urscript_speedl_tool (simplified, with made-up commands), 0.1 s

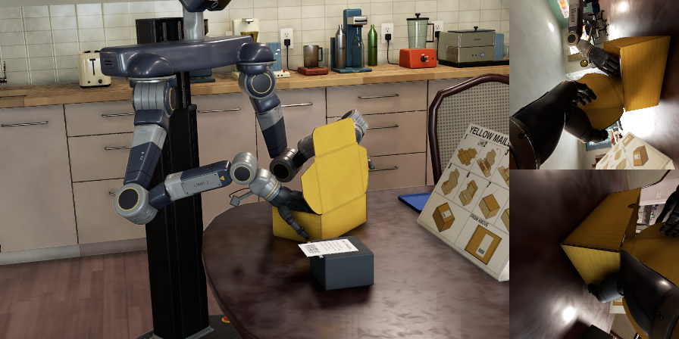R 112 596 1696, 44 74 -51, 65 13 75, 5, tips 12 37 123, 21 57 124, 4 57 124, -12 57 121, -28 57 109. L 267 466 1878, 40 40 -82, 85 17 50, 68, tips 15 -3 124, 21 -86 125, 4 -86 125, -13 -87 122, -28 -89 109. Base. Camera 1368, -1 24 97, 100 4 0

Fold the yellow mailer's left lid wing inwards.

right: speedl(in_tool([0.000, 0.000, 0.000, 0.00, 0.00, 0.00]), a=5)
right: rq_move(255)
right: set_thumb([0.000, 0.000, 0.000])
right: set_index([0.000, 0.000, 0.000])
right: set_middle([0.000, 0.000, 0.000])
right: set_ring([0.000, 0.000, 0.000])
right: set_little([0.000, 0.000, 0.000])
left: speedl(in_tool([0.027, -0.099, -0.053, 0.58, 0.12, -0.02]), a=5)
left: rq_move(114)
left: set_thumb([0.000, 0.000, 0.000])
left: set_index([0.000, 0.000, 0.000])
left: set_middle([0.000, 0.000, 0.000])
left: set_ring([0.000, 0.000, 0.000])
left: set_little([0.000, 0.000, 0.000])
set_base([0.000, 0.000, 0.00])
